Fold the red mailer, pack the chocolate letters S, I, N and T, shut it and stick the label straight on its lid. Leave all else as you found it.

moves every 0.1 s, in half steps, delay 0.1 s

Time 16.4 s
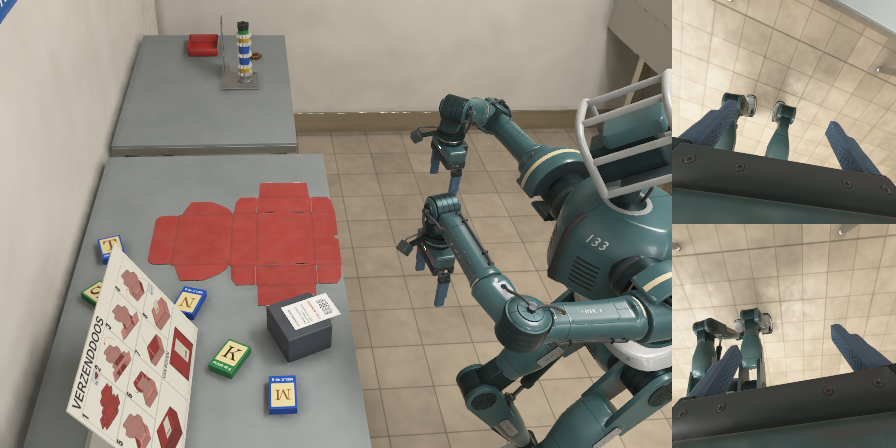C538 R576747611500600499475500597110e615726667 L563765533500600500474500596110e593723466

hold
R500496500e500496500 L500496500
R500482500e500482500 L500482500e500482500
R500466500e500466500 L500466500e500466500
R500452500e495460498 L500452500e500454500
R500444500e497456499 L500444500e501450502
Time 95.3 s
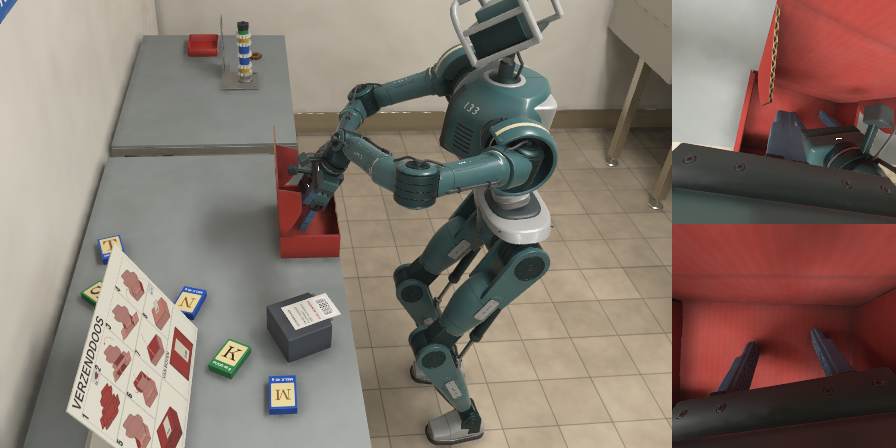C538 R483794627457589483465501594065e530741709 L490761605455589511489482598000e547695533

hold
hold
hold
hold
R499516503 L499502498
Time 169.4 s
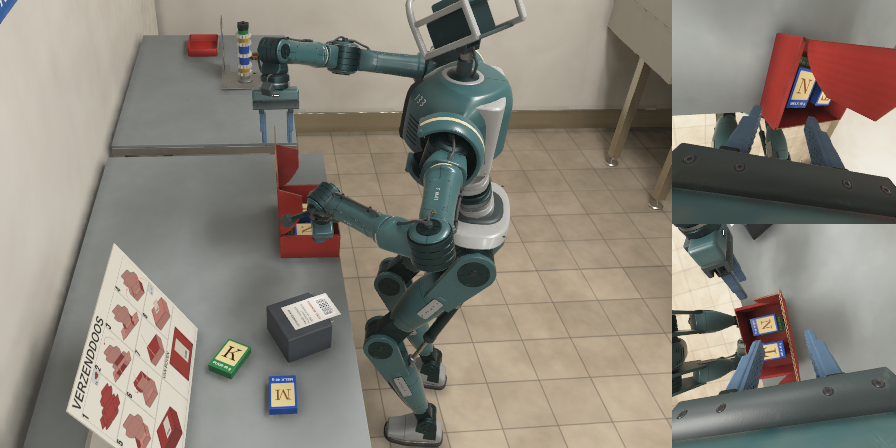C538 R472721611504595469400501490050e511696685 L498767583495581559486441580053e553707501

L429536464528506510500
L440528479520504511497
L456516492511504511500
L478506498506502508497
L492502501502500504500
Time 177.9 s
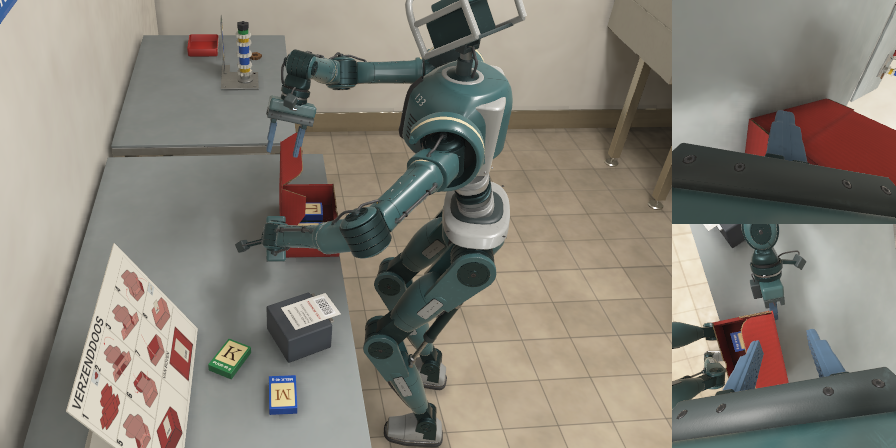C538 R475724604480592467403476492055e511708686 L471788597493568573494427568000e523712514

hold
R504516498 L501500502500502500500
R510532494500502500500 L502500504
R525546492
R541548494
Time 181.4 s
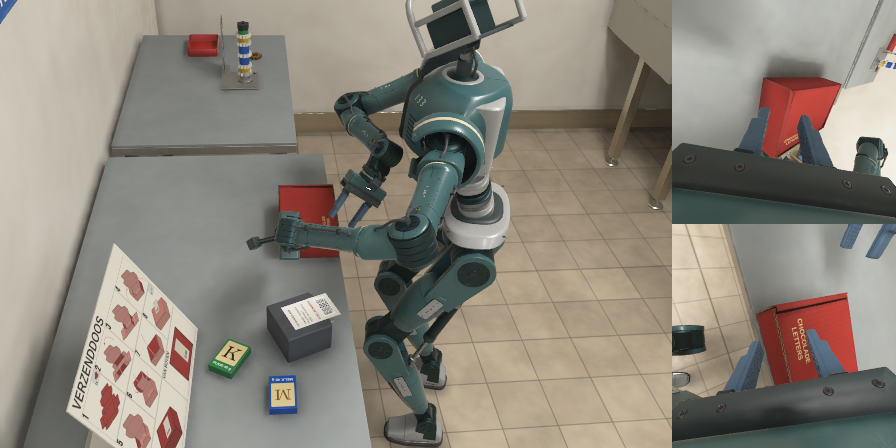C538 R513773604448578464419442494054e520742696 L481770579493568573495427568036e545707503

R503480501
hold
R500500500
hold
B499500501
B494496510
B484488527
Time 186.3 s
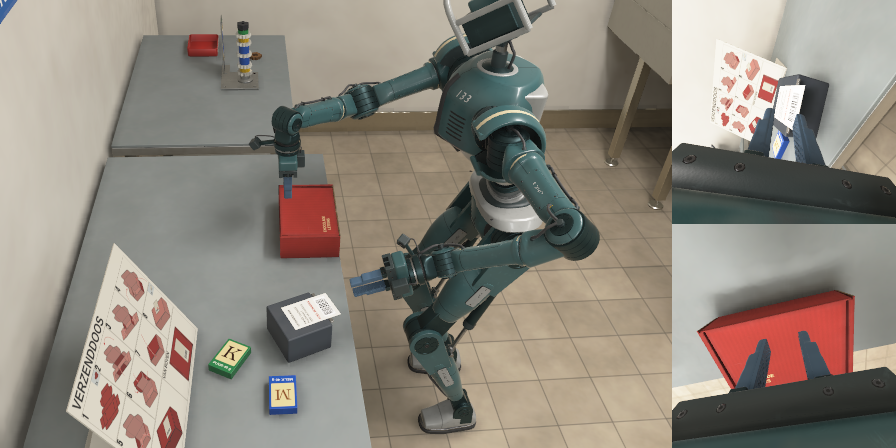C538 R478767623500600500490500600036e526727680 L520768534405529487527595514024e624707513

L487522495492500512500
L479534491489500520500
L475540491488498524500e400522493
L467532492489500522500e412530501
L461520494492500516500e440532505
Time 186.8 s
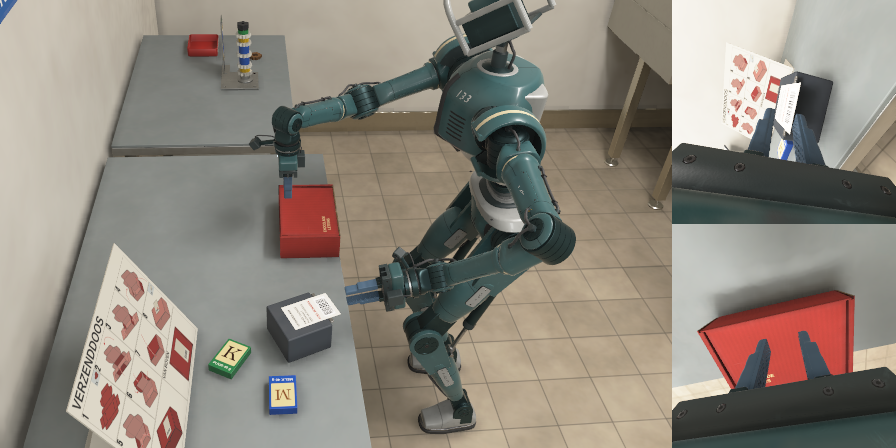C538 R478767623500600500490500600036e526727680 L516774532402515485514599507024e609710511

L463510494494498511500e459528506
L470508495495498509500
L481504497
hold
hold
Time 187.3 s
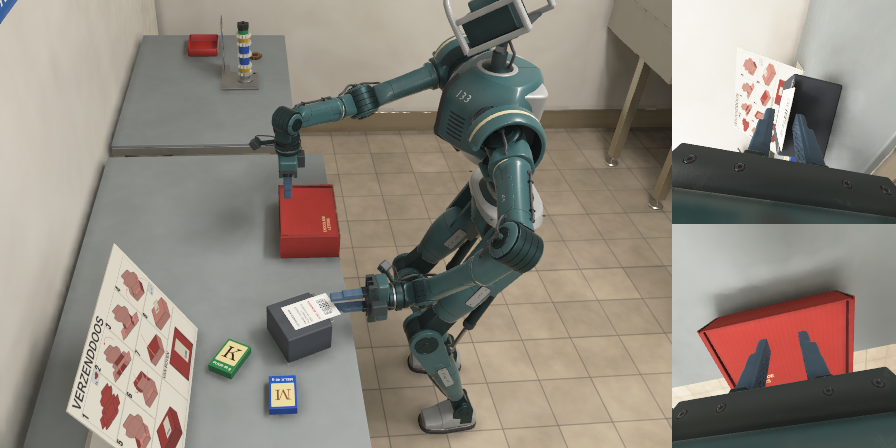C538 R478767623500600500490500600036e526727680 L508778531401504484504600501024e598716512

L500500500500500500496
hold
hold
L500500500500500500496
hold
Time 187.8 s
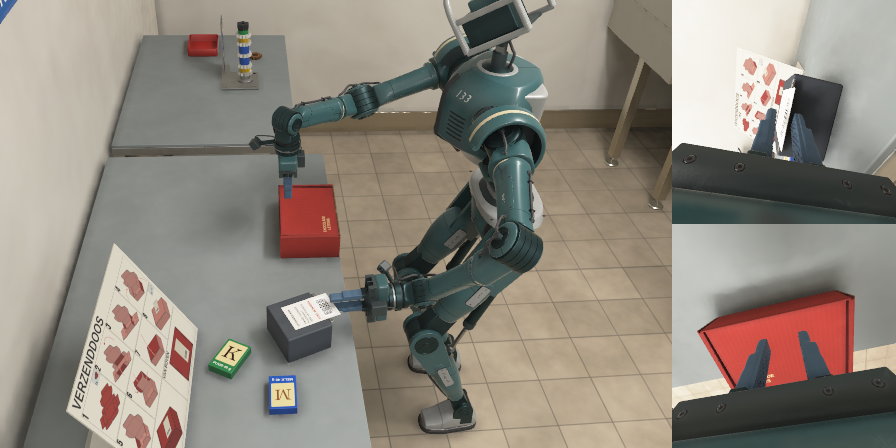C538 R478767623500600500490500600036e526727680 L508778531401504484504600501020e598716512

L500500500500500500496
hold
L500500500500500500497
hold
L500500500500500500497
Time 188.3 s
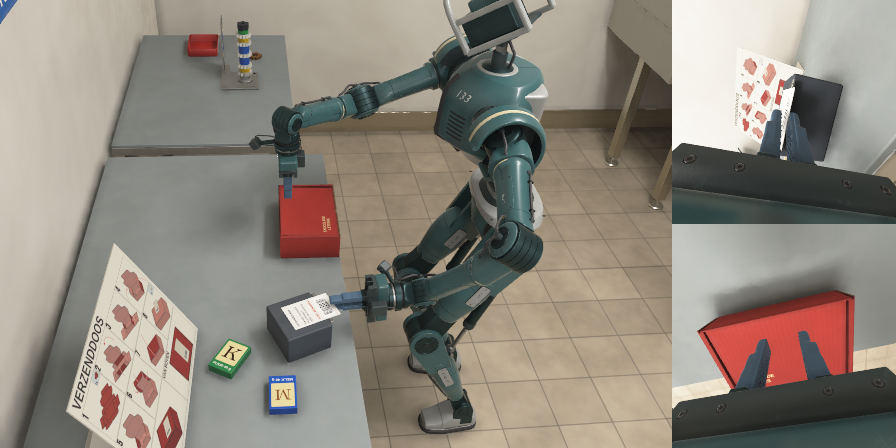C538 R478767623500600500490500600036e526727680 L508778531401504484504600501008e598716512

hold
hold
hold
hold
hold
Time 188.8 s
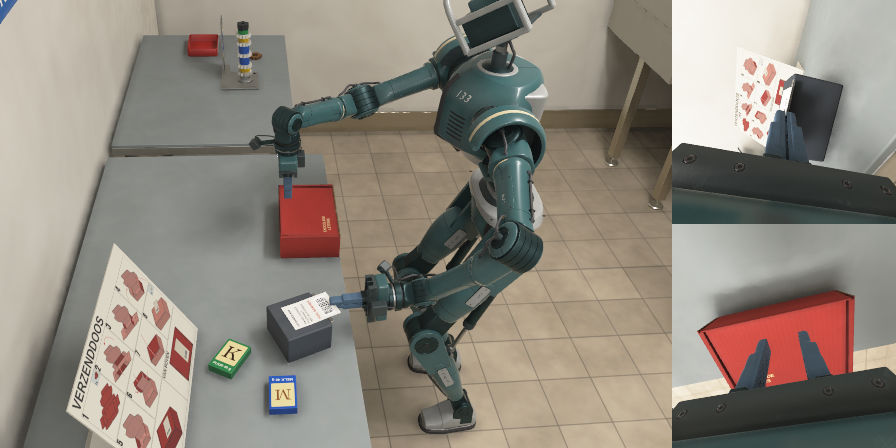C538 R478767623500600500490500600036e526727680 L508778531401504484504600501001e598716512

hold
hold
hold
hold
hold
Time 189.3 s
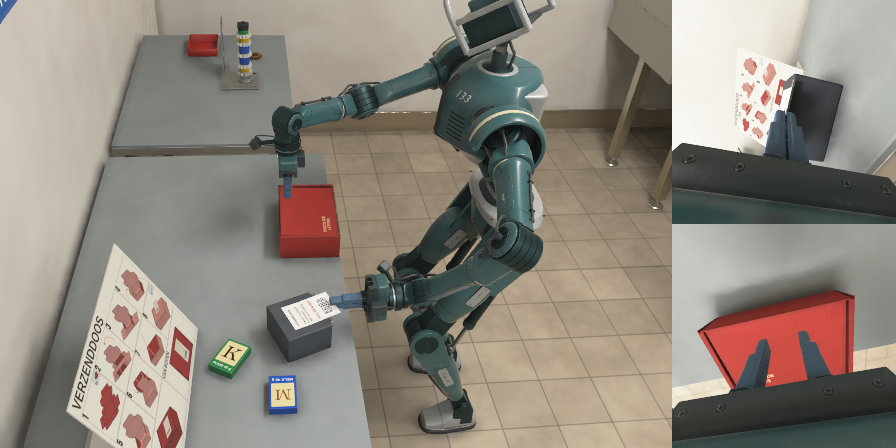C538 R478767623500600500490500600036e526727680 L508778531401504484504600501001e598716512

hold
hold
hold
hold
hold
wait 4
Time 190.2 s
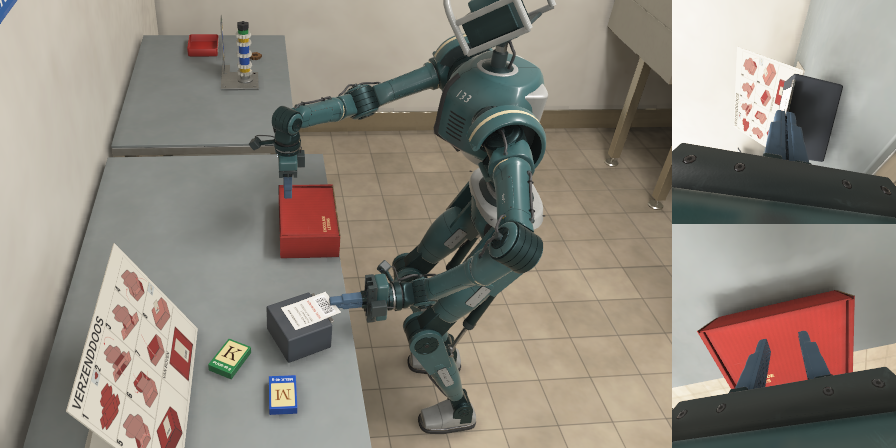C538 R478767623500600500490500600036e526727680 L508778531401504484504600501001e598716512

hold
hold
hold
hold
hold
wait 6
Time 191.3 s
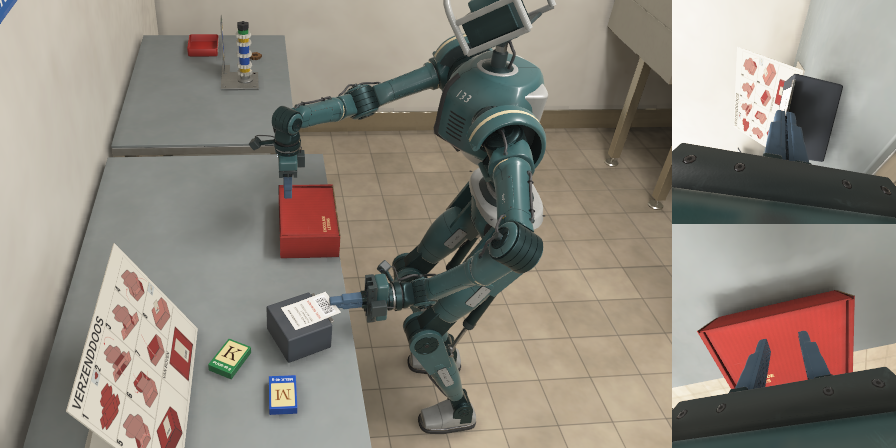C538 R478767623500600500490500600036e526727680 L508778531401504484504600501001e598716512

hold
hold
hold
hold
hold
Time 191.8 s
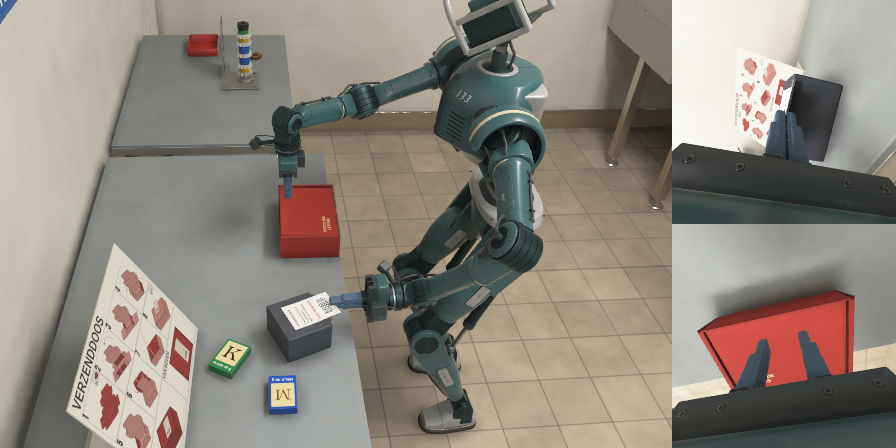C538 R478767623500600500490500600036e526727680 L508778531401504484504600501001e598716512

hold
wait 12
L509486501
L516472502
L526458505
L528450506
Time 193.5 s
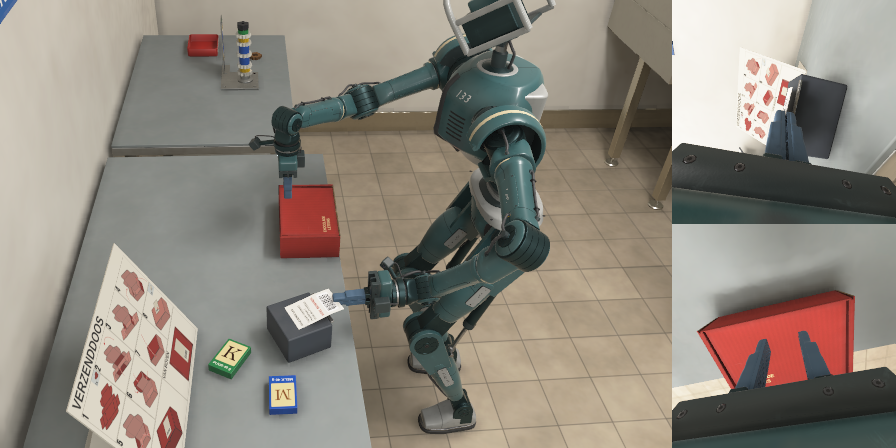C538 R478767623500600500490500600036e526727680 L510774531401504484504600501000e601714511

L526450511500502500500
L520456522
L508474540500506500500
L495490562500508500500
L485502590500512500500
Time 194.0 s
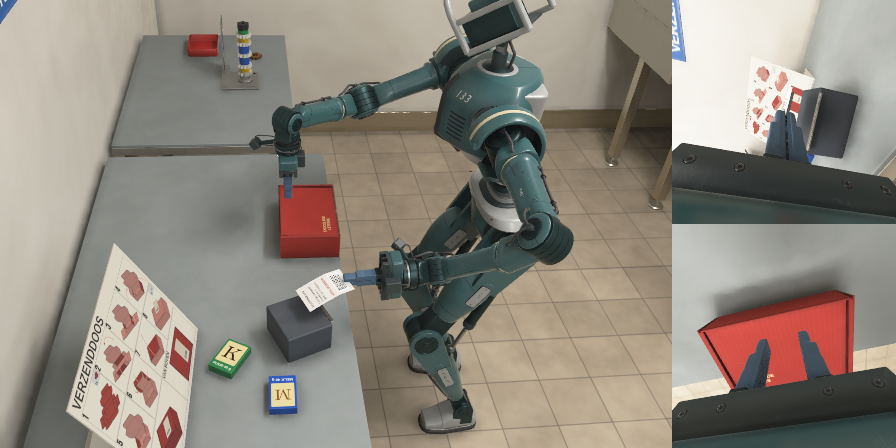C538 R478767623500600500490500600036e526727680 L515764537401505486505600501000e611709511

L481504612500514500500
L481504622499516498500
L482504626499516498500e414538516
L484502623500516500500
L484502625500516500500
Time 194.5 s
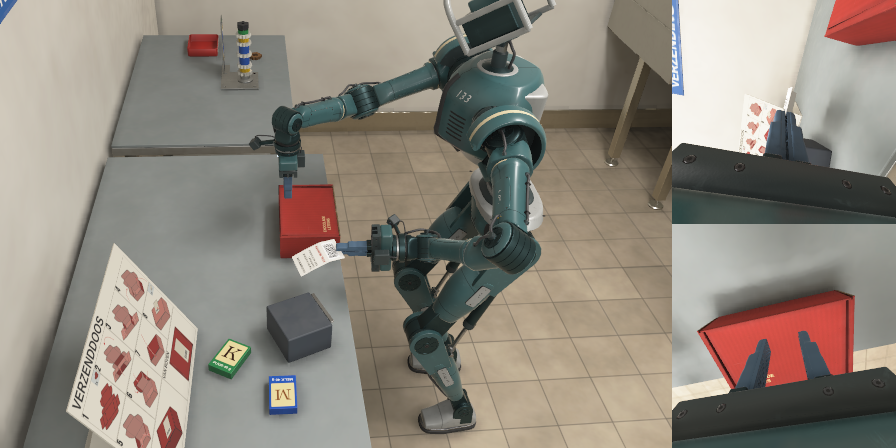C538 R478767623500600500490500600036e526727680 L510765567400505499505600500000e595717513

L486502625502516499500
L488502624502516499500e409544548
L486504625499516498500e409544559
L486506625499514498500e414544565
L486508625500514500500e422546573
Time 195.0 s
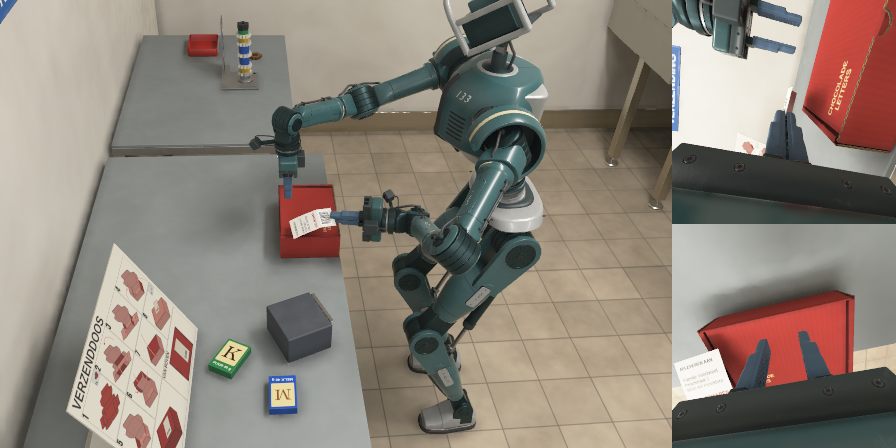C538 R478767623500600500490500600036e526727680 L506766600401506513506600500000e571729524

L486508620500516500500e430540576
L488512607499514498500e444534570
L489514584501510497500e460528560
L492526555502506499500e477524544
L493538531500504500500
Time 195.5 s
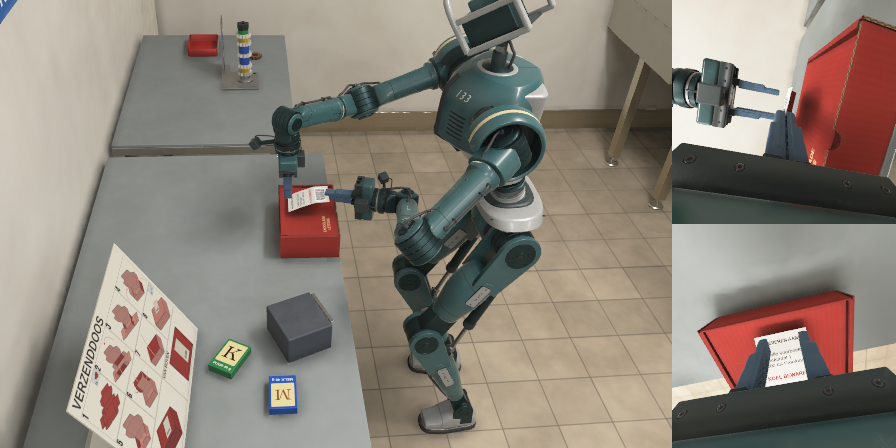C538 R478767623500600500490500600036e526726680 L503769627403507524507600500000e555739542

L493544514
L493540505500502500500
L496526502
hold
hold
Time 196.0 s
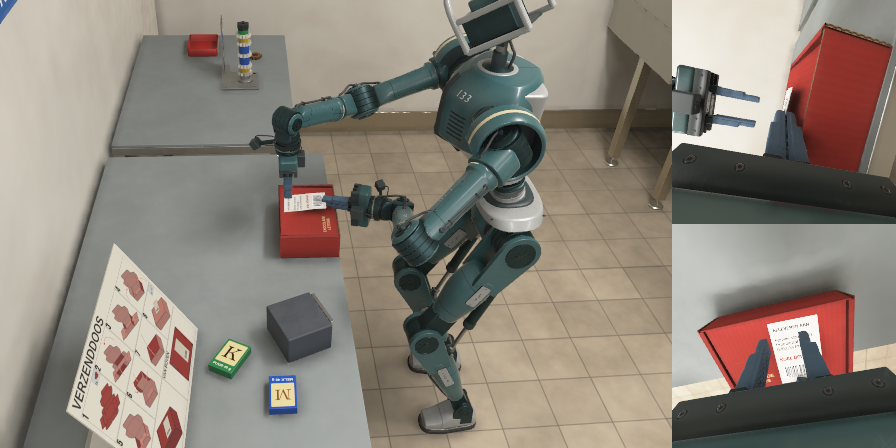C538 R478767623500600500490500600036e526726680 L501777630403506525506600500000e554744547

hold
R503512503 L507502495499498498500
R509522505 L511500491499496498500
R513532505500502500500 L511502491
R516534507
R516536507
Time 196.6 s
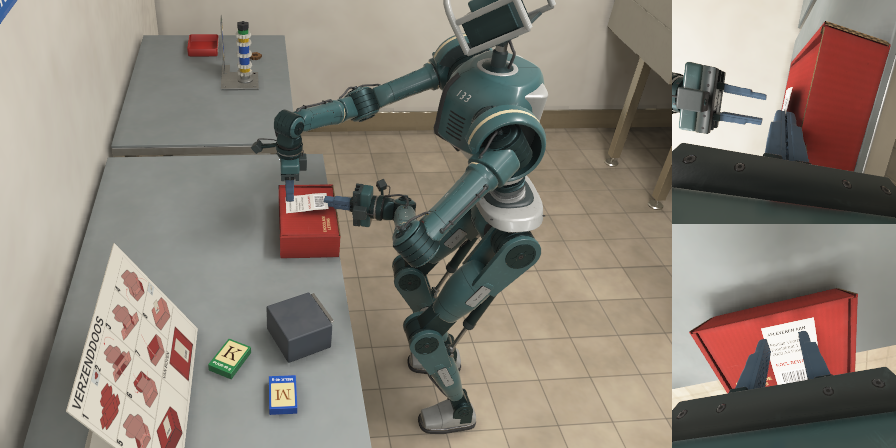C538 R479771624500600500491500600036e526730682 L503777629403507523507600500000e555744547

R510536504
R507534501
R503528501
R501516502
hold
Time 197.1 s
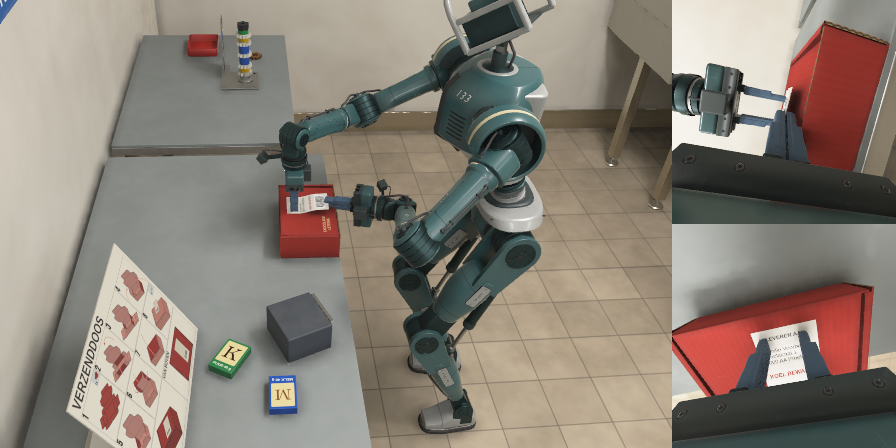C538 R482779624499600499491501600036e528735684 L503777629403507523507600500001e555744546

R500498500
R503488501
R518484501
R532488504
R541500505
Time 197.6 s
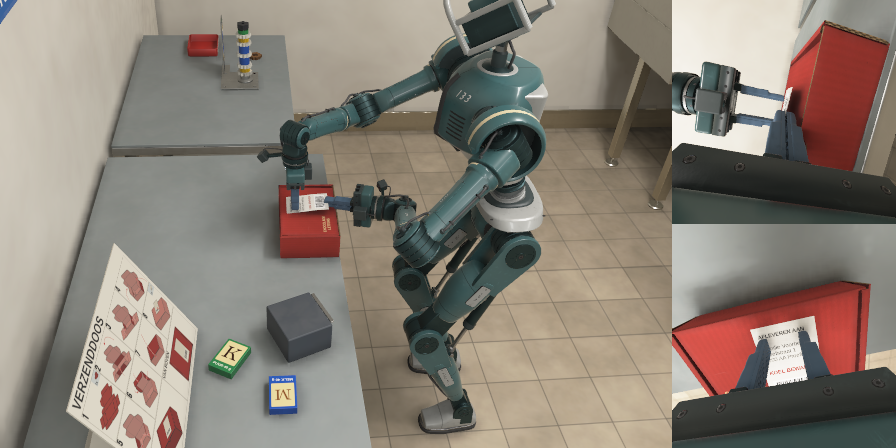C538 R483777625500600499491501600036e528736685 L503777628403507523507600500000e555744546

R536508505
R522518502
R509524501 L502500499500500500514
R503522501 L500496500
R500512500 L502498499
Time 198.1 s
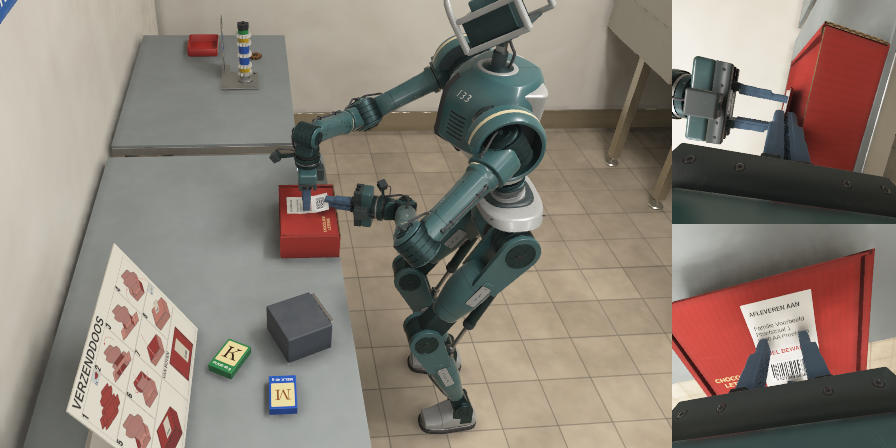C538 R490779625499600499491501600036e530741689 L503776628403506523506600500006e555744546

L507504497
L514504497
L523504493e503502497
L529504490
L526496489
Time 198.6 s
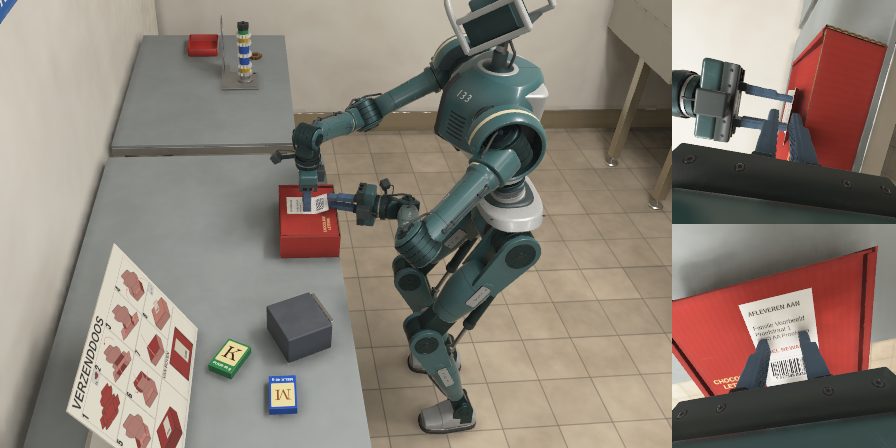C538 R490779625499600499491501600036e530742689 L506776628403507523507600499014e555744546

L524496484500500500540
L516492470500500500540
R500510500 L509486453500500500540
R499500503 L508478423e535452434
R500490504 L507466402e553434418
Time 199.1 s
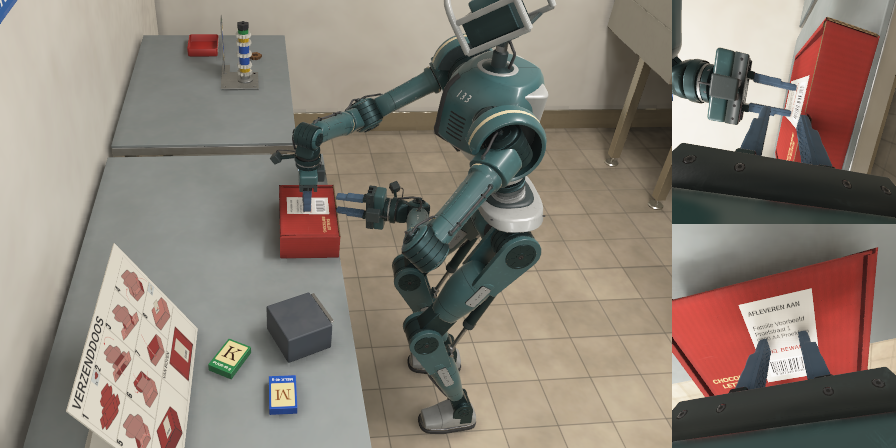C538 R490779625499600499491501600036e530742689 L511773622403506524507600500038e559742539

R505484502502500499500e494490507 L506458387e575422409
R517484499e494490511 L507456391e591420415
R536492503e496498523 L506458394e602422428
R547500504e499504529 L507462402e607430443
R541510505e499506524 L506472426
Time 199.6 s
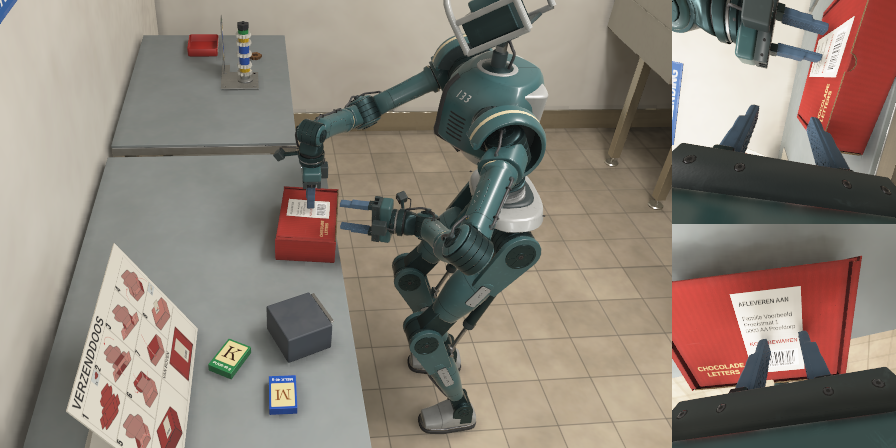C538 R494776625499600500491500600036e529740691 L513763595403507524507600500060e579723518

R525516503e500504515 L504482451
R509520501 L499490477
R502522499
R500516500 L500500500
R500512500
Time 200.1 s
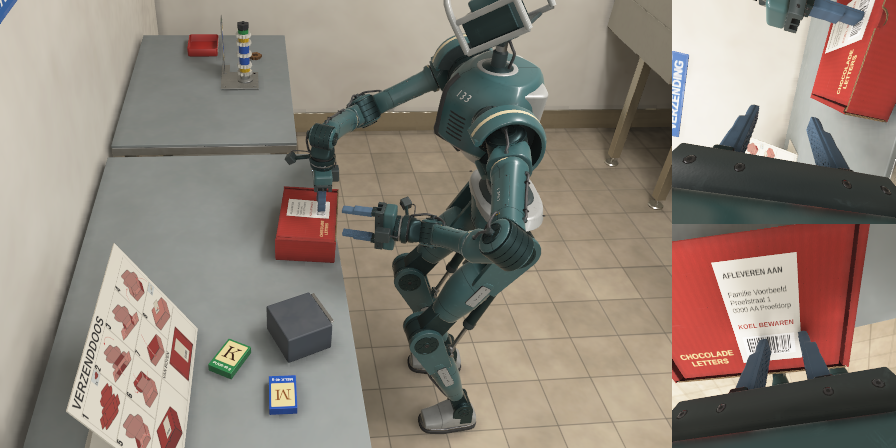C538 R500779626499600499491501600035e529742695 L514758584403506524507600500060e593715513

R500500500e493490503
R501486502501500497524e484472509
R501464508e476456516
R505444517e475444528
R509436537e474436547
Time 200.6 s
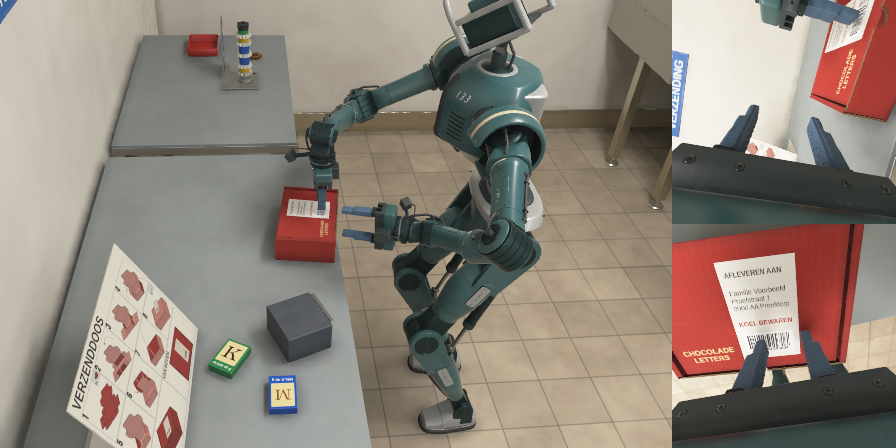C538 R500776627500600499491501600046e526737697 L514759584403506523507600500060e593715513

R514434555e477428566
R516434565502500499500e481420570
R517434562e488412572
R513448547e495432552
R508466531e500460532
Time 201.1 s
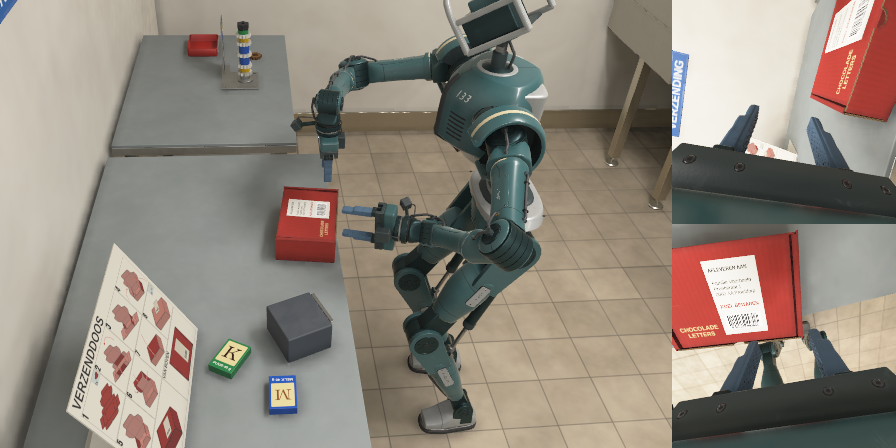C538 R503759640499600500491500600060e521718713 L514759584403506523507600500060e593715513

R503486514e501486513
Re500494506
hold
hold
R500500500
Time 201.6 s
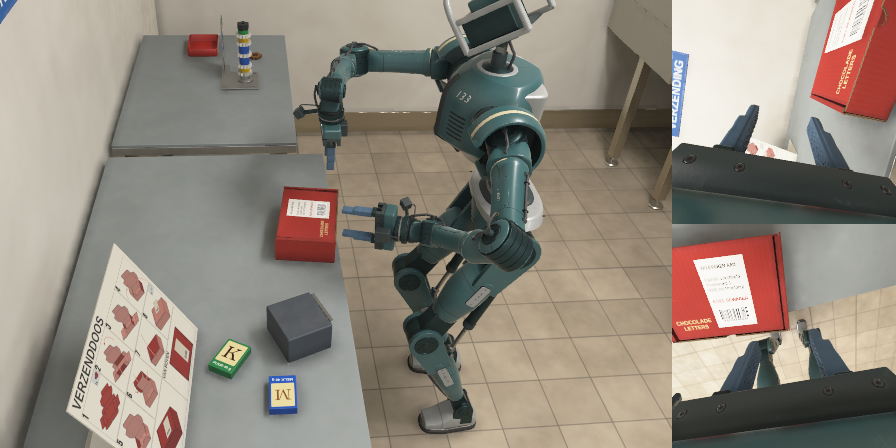C538 R504755644500600500491500600060e521712717 L514759584403506523507600500060e593715513

hold
R500504494500502500476
R498512484
R495528466500504500500
R491546445500508500500
R488558429500512500500
